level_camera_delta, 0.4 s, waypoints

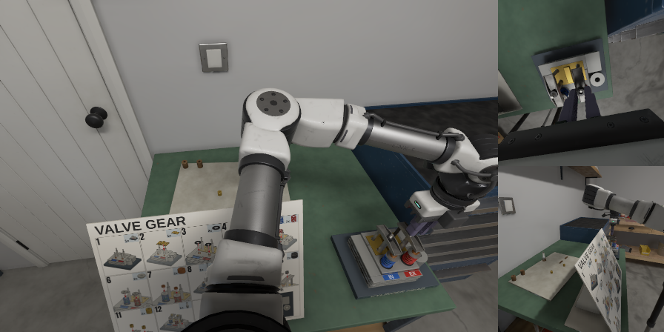R 391 493 292, 0 100 0, 99 0 14, 14. Base. Camera 658, 0 70 71, 100 0 0

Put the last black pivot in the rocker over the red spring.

R500510500500500500497 B500500500
